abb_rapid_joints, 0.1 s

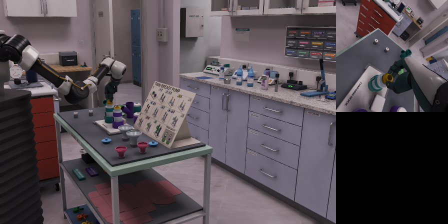R joints 31 34 86 63 -91 -45, 525 -361 170, 1 3 -100, 64 77 3, 18, tips 16 31 125, 24 65 126, 7 63 125, -10 43 56, -22 42 51. Torso joints 427. Base. Camera -1215 -1334 613, 91 32 -26, 33 -94 0
MoveAbsJ [30.5,34.2,85.5,62.8,-91.2,-45.1], vmax, fine, tool0;
g_MoveTo 18.1;
Set_thumb [15.5,30.5,124.7];
Set_index [24.1,64.8,125.5];
Set_middle [6.6,62.5,125.4];
Set_ring [-10.5,42.6,55.6];
Set_little [-22.3,42.2,50.9];
Set_torso [427.5];
Set_base [0.0,0.0,0.0];

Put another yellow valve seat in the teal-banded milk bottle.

MoveAbsJ [30.2,33.7,84.6,62.2,-90.4,-46.1], vmax, fine, tool0;
g_MoveTo 3.1;
Set_thumb [16.5,45.3,120.6];
Set_index [22.9,57.5,123.6];
Set_middle [6.3,55.7,122.6];
Set_ring [-10.7,42.8,55.5];
Set_little [-21.8,42.2,50.7];
